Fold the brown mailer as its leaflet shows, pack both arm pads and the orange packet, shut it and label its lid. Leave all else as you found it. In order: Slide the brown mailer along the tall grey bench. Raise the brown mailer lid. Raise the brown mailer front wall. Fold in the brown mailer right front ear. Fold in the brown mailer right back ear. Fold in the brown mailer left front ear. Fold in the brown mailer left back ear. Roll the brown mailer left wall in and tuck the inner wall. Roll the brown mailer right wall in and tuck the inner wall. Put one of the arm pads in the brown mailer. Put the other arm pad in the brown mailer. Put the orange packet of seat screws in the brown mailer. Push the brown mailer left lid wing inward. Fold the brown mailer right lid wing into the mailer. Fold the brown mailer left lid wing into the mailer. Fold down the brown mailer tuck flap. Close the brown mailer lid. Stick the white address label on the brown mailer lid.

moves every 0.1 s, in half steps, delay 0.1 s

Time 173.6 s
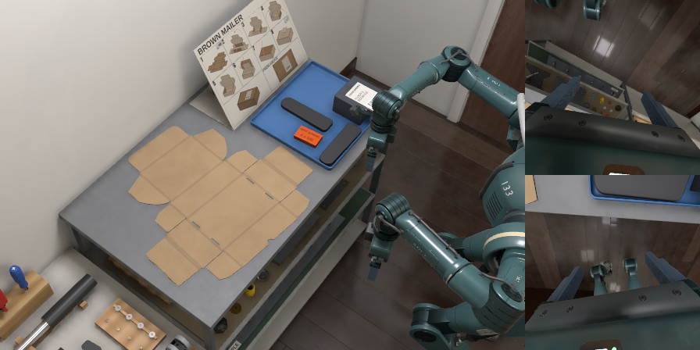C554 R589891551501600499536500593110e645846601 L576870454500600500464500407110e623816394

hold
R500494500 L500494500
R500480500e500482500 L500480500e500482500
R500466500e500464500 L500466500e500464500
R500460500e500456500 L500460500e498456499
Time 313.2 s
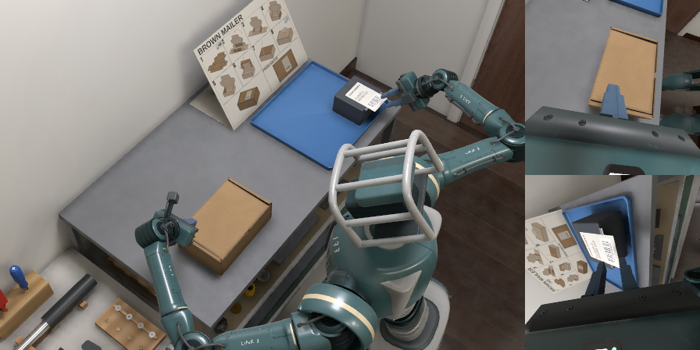C554 R604895608435569530555571456024e671844525 L458886490539570559584500445000e466863390

R483530512510500510500
R476520520505500507500
R475510518
R484504513
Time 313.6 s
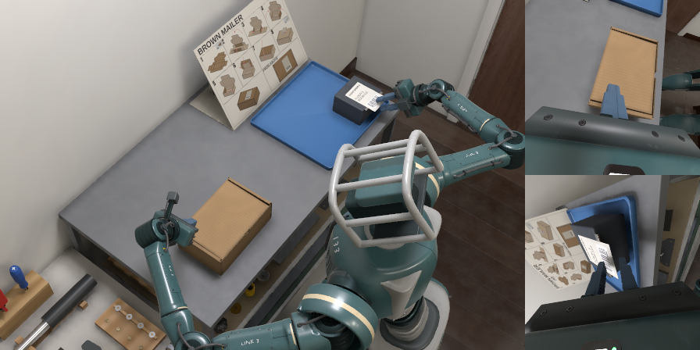C554 R600900611430563534550577460024e671852525 L458887490539570559584500445000e466863390

hold
hold
hold
R500490500500500500476
R500484500
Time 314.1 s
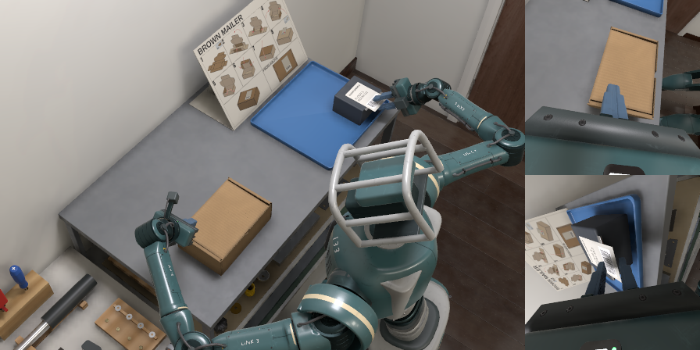C554 R599900612430563534550577460024e670852528 L458887490539570559584500445000e466863390

R500488500
hold
R500500500
hold
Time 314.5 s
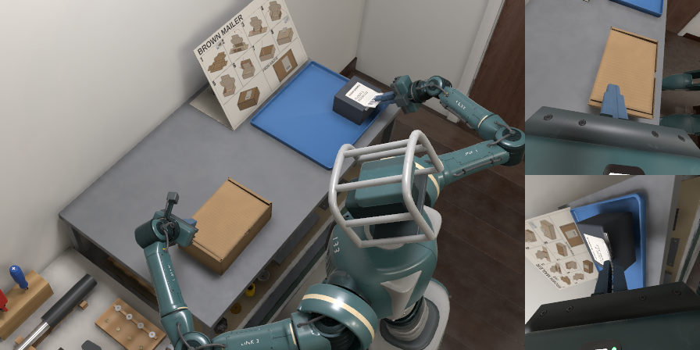C554 R599897613430562534549578461003e670851527 L458886490539570559584500445000e466863390

hold
hold
Re500512500 Le500500500
Re501530496
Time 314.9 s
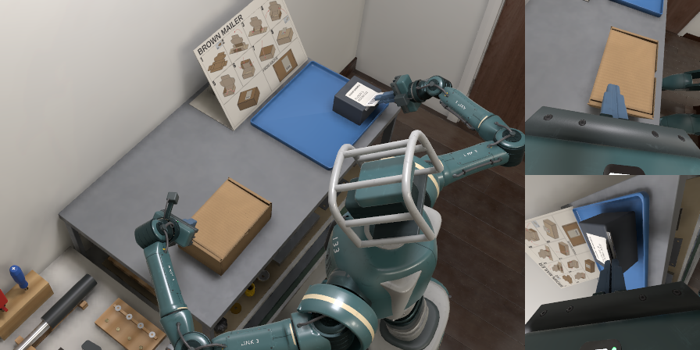C554 R599897613429561535549578461001e670851527 L458887490539570559584500445000e466863390

Re498544499
Re496552499
Re494554498
Re491554498
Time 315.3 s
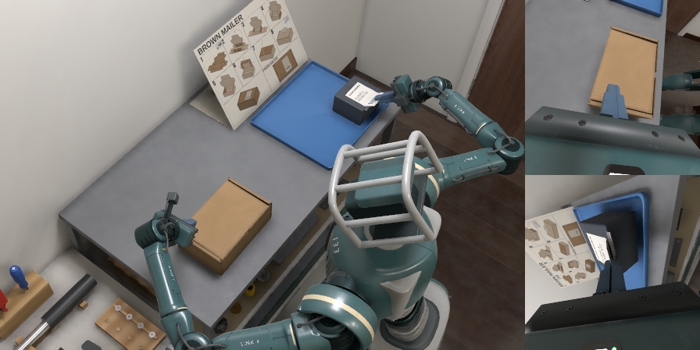C554 R599896613429561535548579462001e670861526 L458887490539570559584500445000e466863390

R504514495e487554503
Re486554501
Re482558503
Re478558505
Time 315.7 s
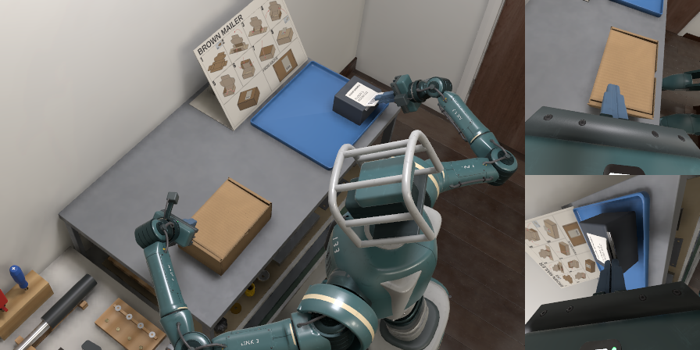C554 R599896613429561535548579462001e668872525 L458887490539570559584500445000e466863390

R503510497e479546506
R504498495e488520508
R504488495e498496509
R504474495e501490508
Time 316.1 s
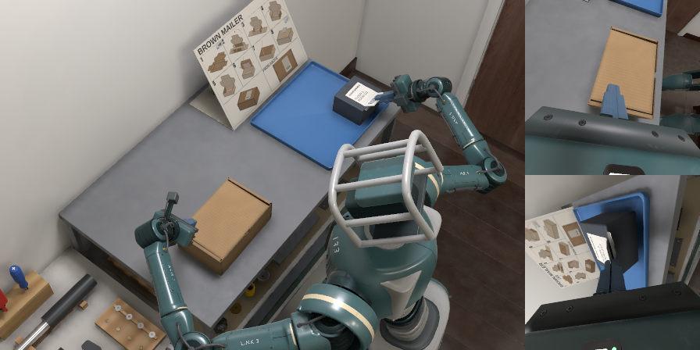C554 R599896613429562535549578461000e664882526 L458887490539570559584500445000e466863390

R501464498
R499450502
R494442498498500499500
R479442494497500497500
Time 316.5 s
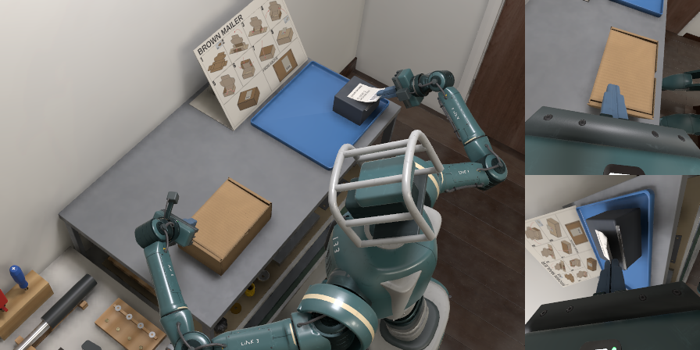C554 R599889612430563534550577460000e665879528 L458887490539570559584500445000e466863390

R457452486497498495500
R425464475495496493500e491476536
R400472465493496492500e485472547
R387476462493496492500e476468558
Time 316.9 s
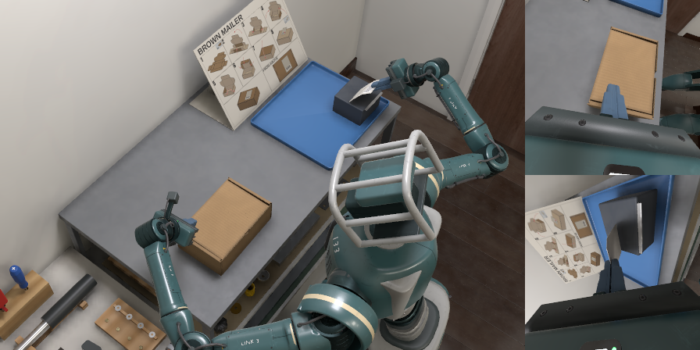C554 R590879609432566531553574459000e664873534 L458886490539570559584500445000e466863390

R385478458493496492500
R387480452493496492500
R390484445495498493500
R395488436497498495500e455468559
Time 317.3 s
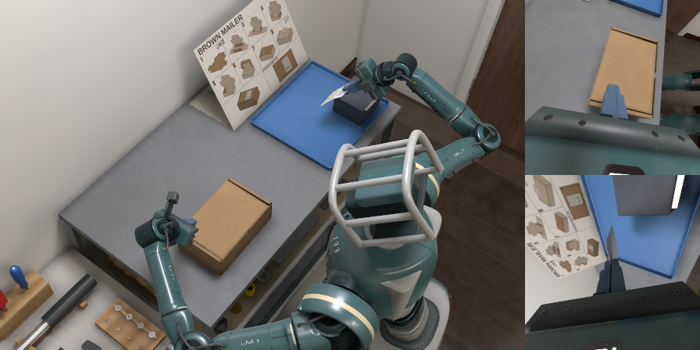C554 R567874600435572526559568457000e659865547 L458886490539571559584500445000e466863390

R399492428497500495500e449472559
R398492423e441466560
R399494421497500497500e433464561
R397494417
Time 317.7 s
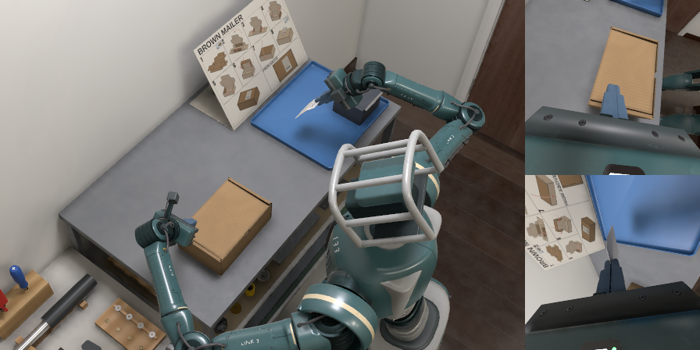C554 R545872586438575524562565456000e648858559 L458887490539571559584500445000e466863390

R400496417497500497500
R400494417
R406494416
R411496410
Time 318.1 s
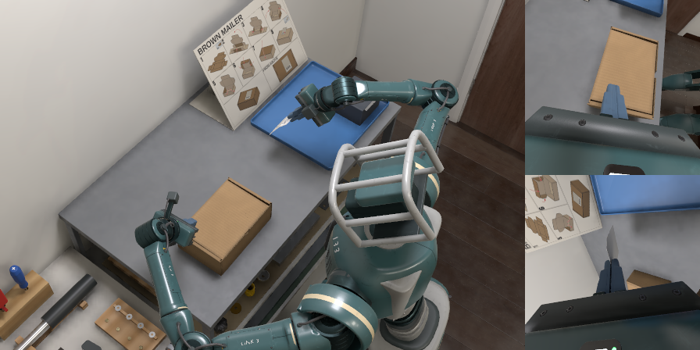C554 R524871569440577523563563455000e628849572 L458887490539571559584500445000e466863390

R420500405502500504500e380458521
R428502398504500508500
R436502394507500511500
R442504391507500511500
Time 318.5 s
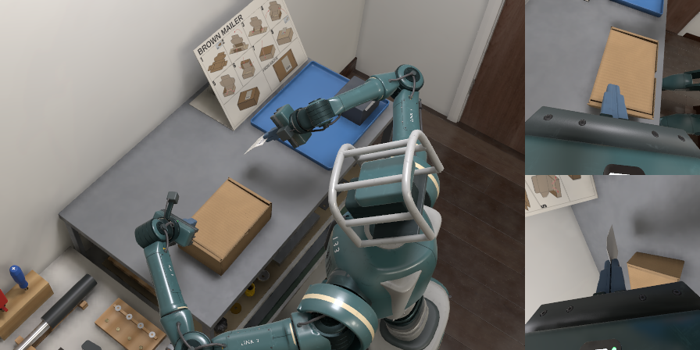C554 R507871549438575524561565456000e603841577 L458887490539571559584500445000e466863390

R443506389507500511500e364470477
R447508390508500512500e362468461
R455510394510500513500e370474451
R465514400509500515500
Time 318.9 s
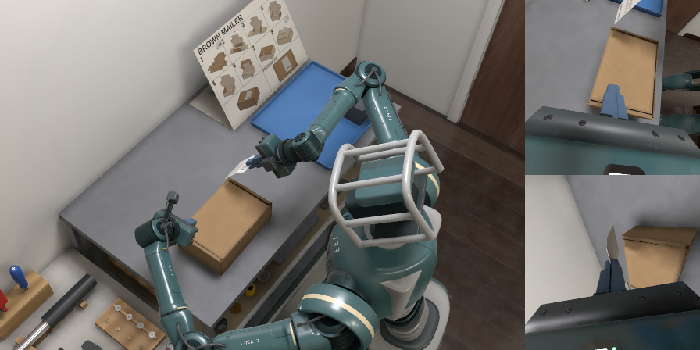C554 R495872526433568528556572459000e574834573 L458887490539571559584500445000e466863390

R477520407509500515500
R486522412510500516500
R492520427510498513500
R496512458507498508500
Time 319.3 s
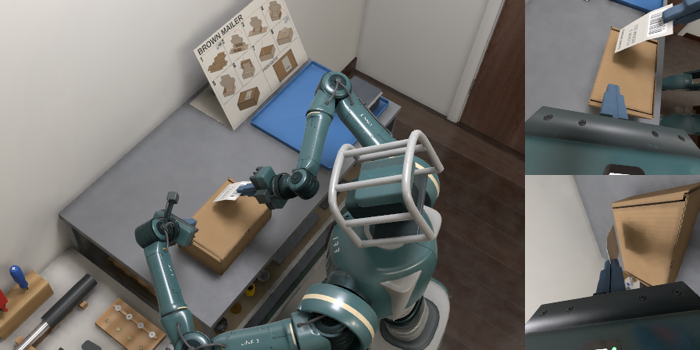C554 R490876506426559533548580465000e551833560 L458887490539571559584500445000e466863390

R499504489
hold
hold
R492508507 L511504519500502500500
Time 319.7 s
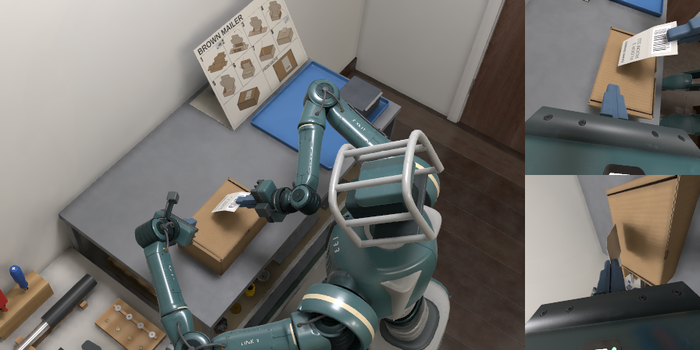C554 R489878501424555534545583467000e545833555 L458886490539570559584500445000e466863390

R483518515 L521508540
R479524519 L528510554499504502500
R483522515 L527508553500504500500
R493522505 L528508551500504500500
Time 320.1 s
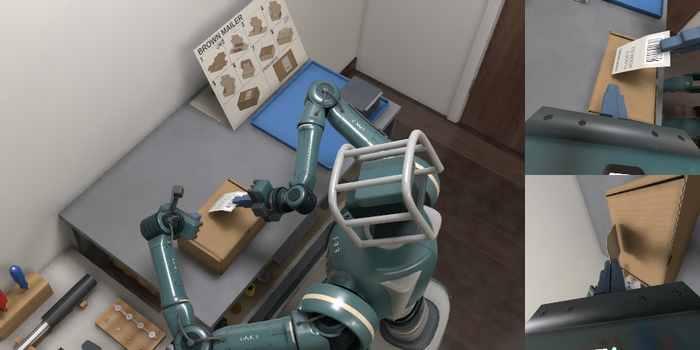C554 R487881503424555534545583467000e546835556 L462888496540571558583500444000e465863396

R505524497 L527510550500504500500
R511524493 L525510546
R511522493 L524510540500502500500
R509520492 L520514532
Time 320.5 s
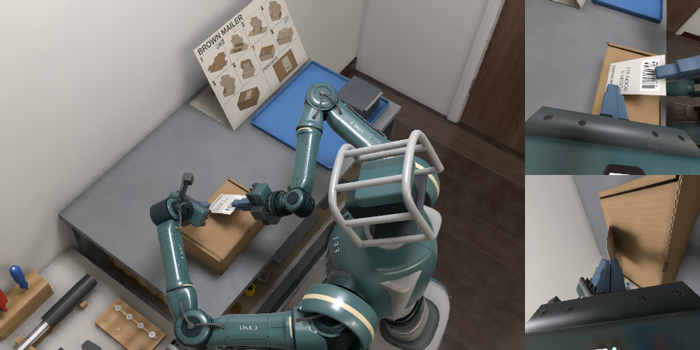C554 R487885503424555534545583467000e545838556 L467890507542571557581500442000e466864405

R509518492 L517516524
R507512495 L508512512
hold
hold
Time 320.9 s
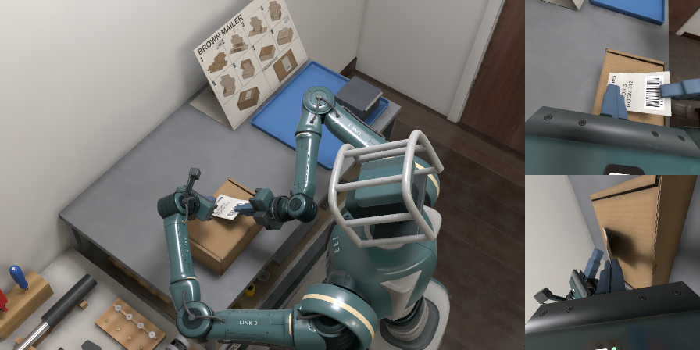C554 R488889502424555534545583467000e543841555 L471893512542571557581499441000e466865410

hold
L502510501
L503520503
L503522503
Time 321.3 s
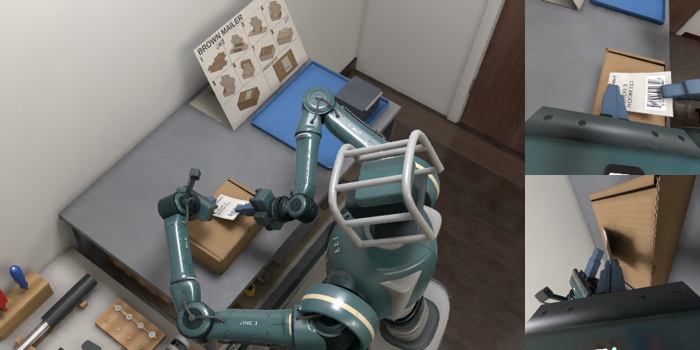C554 R489889502424555534545583467000e543841555 L471894512542571557581500441000e466866410

L502518501
L500516500
L500516500
L498512499
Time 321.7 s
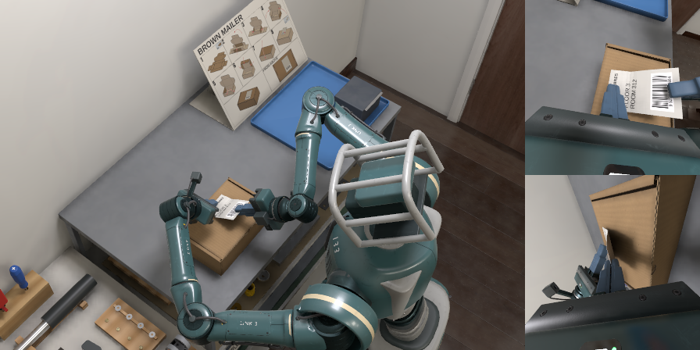C554 R489889502424555534545583467000e543841555 L471898512542571557581499441000e467868410

hold
hold
hold
R501498498500500500514 L500508500
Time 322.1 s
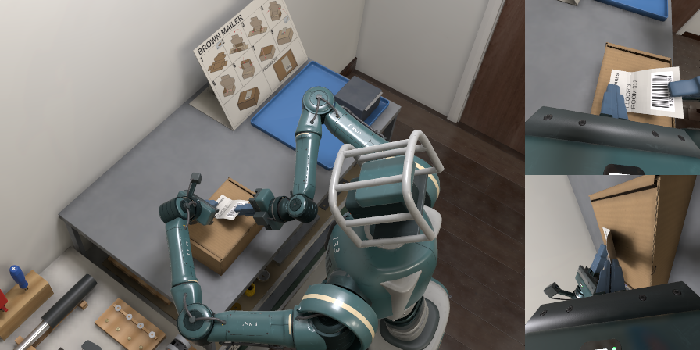C554 R488889502424555534545583467000e543841555 L471898512542570557581500441000e467868409

R504498498 L502510501
R517494495e498488493 L503510500
R531494497500500497500e503474497 L504510501
R536498513497498485500e526472519
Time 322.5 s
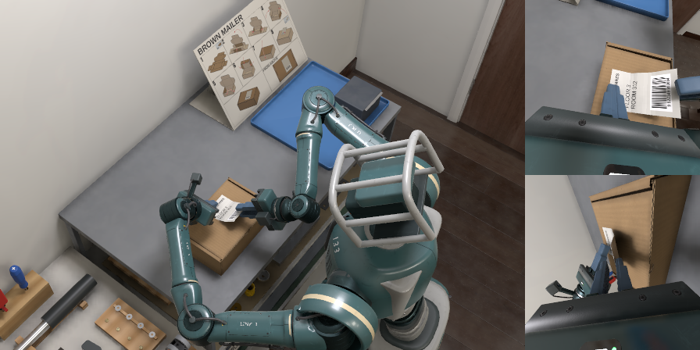C554 R491888501424555534545583467014e543840555 L471898512542570557581500441000e467868409

R532506534495496471500
R518512551495496465500
R504520555495496468500
R488526552496498476500
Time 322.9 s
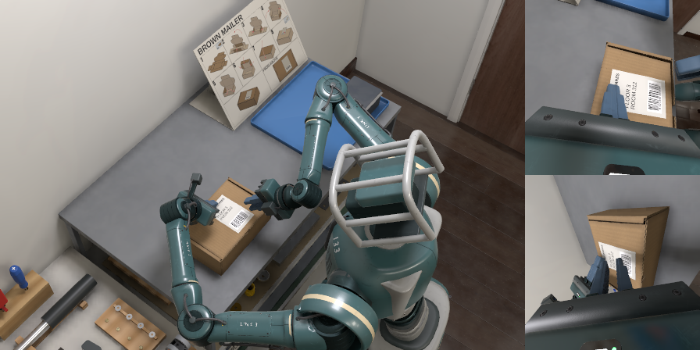C554 R496890508435570531561572467014e551836561 L471898512541570558581500442000e467868409

R478532544497498485500
R481532526499498492500
R491528511
R497524503
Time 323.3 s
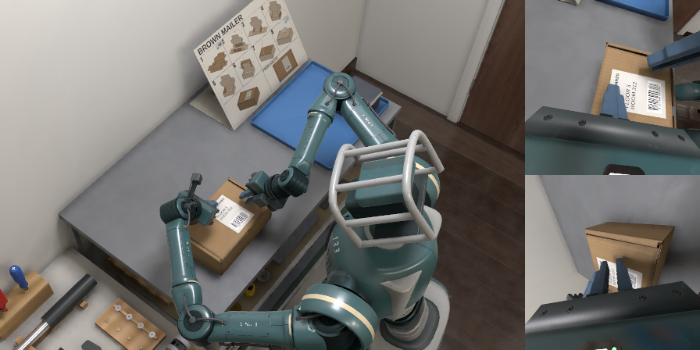C554 R493896516442577528569564467014e558838566 L471898512541570558581500442000e467868409

R499522502
R500514500
hold
hold
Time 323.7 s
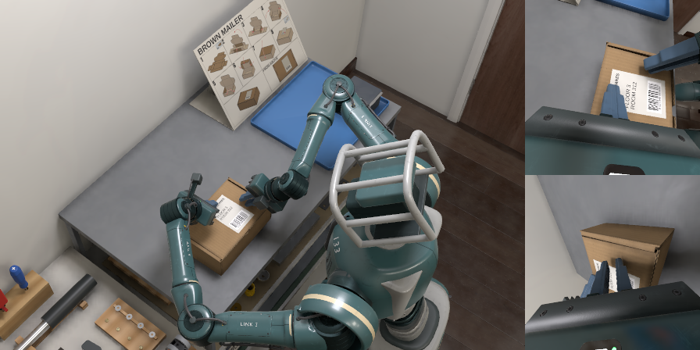C554 R493898516442576529568565467013e557840566 L471898512541571558581500442000e467868409

L512510494
L522510489
R499512502 L531512484498502499500
L536512481
L538512479
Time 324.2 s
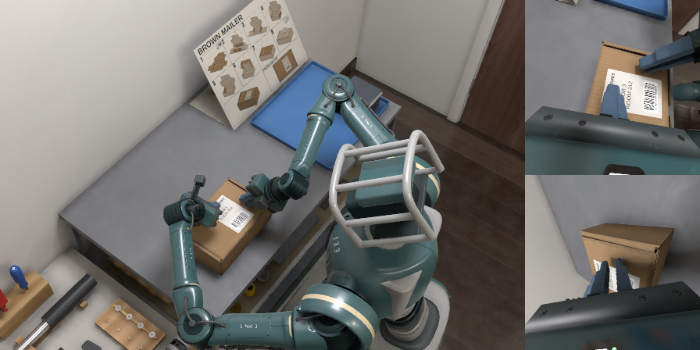C554 R493898516442576529568565467013e557840566 L474898511540570558581501442000e467869406

L536512478
L538512479
L538512479
L538510479
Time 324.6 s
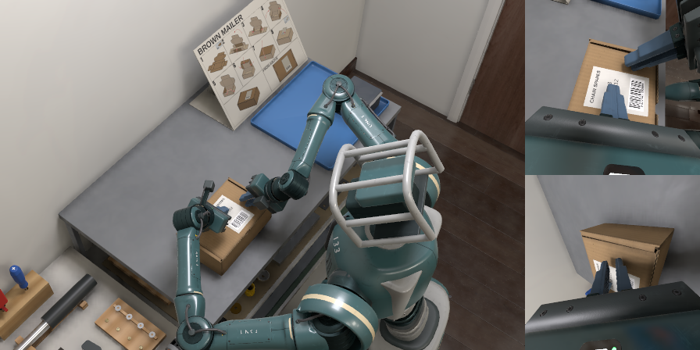C554 R493898516442576529568565467013e557840566 L480899507540570559581502442000e466869401

L539510477
L536510478e499496482
L535510479
L535510479
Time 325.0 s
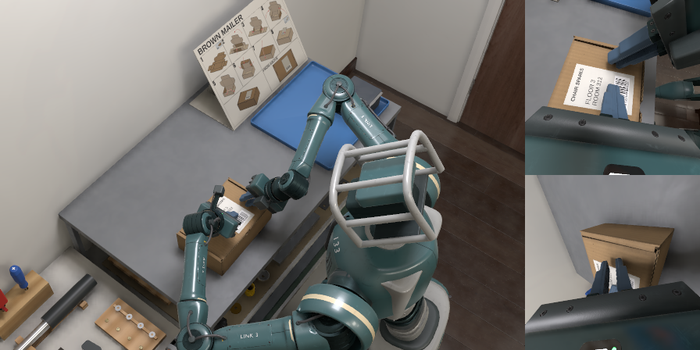C554 R493898516442576529568565467013e557840566 L486899503541570558581501442000e466869397

R499508502 L535506479
R499488502 L524486483
R499470502 L510466490
R497470500 L500466497
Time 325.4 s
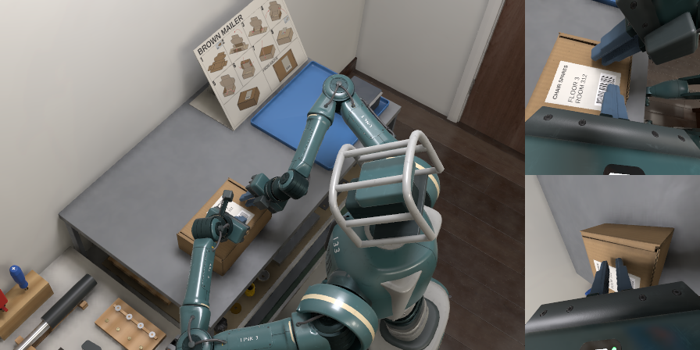C554 R493898516442577528569564467014e558840566 L492898499541571557581500441000e466868394

R500486500 L501486498
hold
hold
R502480504498500499540e512482504 L495484496500500500540
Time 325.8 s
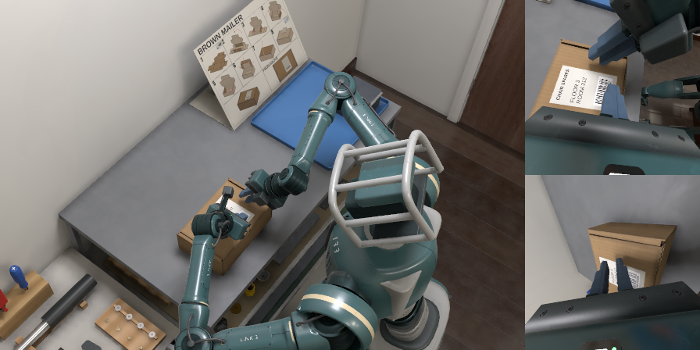C554 R493894516442577528569564467014e558838566 L492894499541571557581500441000e466866394

R506458515498500496540 L486468489500500500540
R517438539495500491540 L464460468499500502540
R528432561493500484533 L445462450495500503540
R532426572489500481500 L434462442495500503540
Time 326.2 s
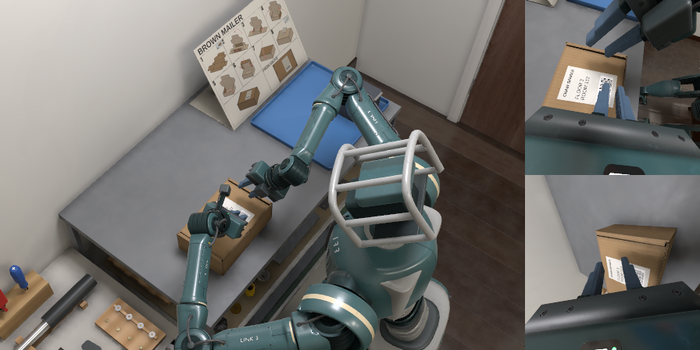C554 R495886520445579527571561466036e564833568 L489889496541571557581500441017e466864392

R533430568489500481500 L433464440495500503534
R522456543494500488500 L431464439495500503500
L431464439495500503500
L431464439495500503500
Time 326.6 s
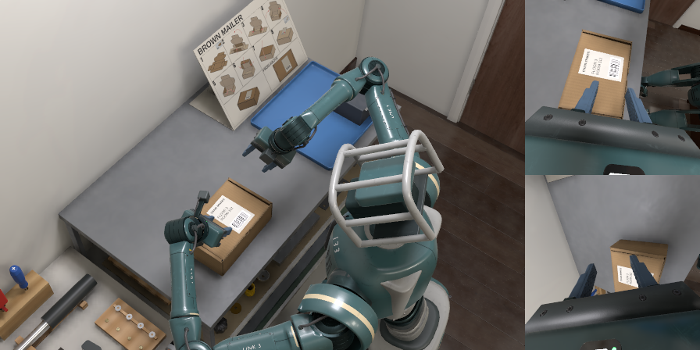C554 R501873533454586522577551462060e579830573 L475881483539574554581500441053e467860383

L437466444495500503500
L461478466
L486492489
L498500499
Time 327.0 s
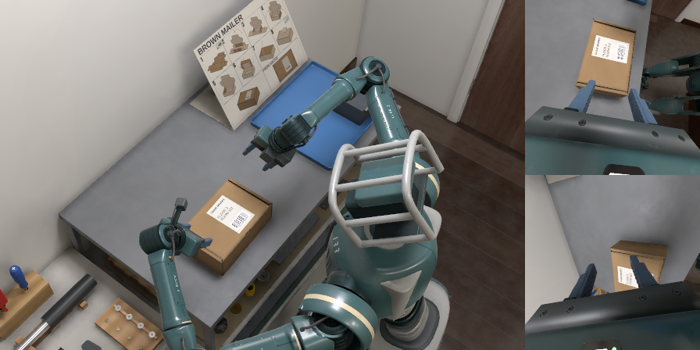C554 R501873533455586522578550462060e579830573 L463874472538576552581500441060e468856378

hold
R500500500
hold
hold
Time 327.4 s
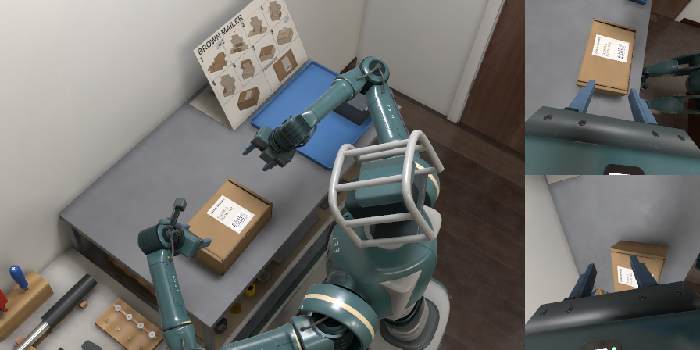C554 R501873533455586522578550462060e579830573 L463874472538577552581500441060e468856378

hold
hold
hold
hold
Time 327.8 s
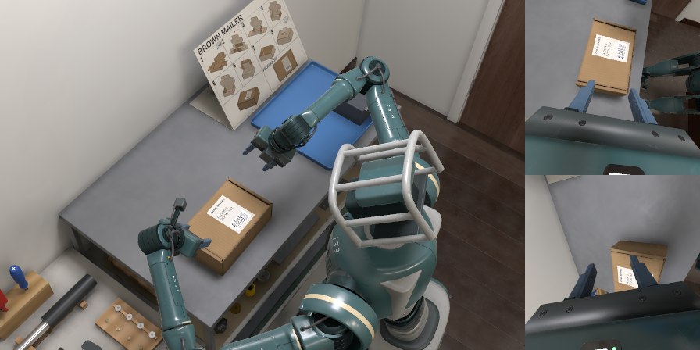C554 R501873533455586522578550462060e579830573 L463874472538577552581500441060e468856378

done
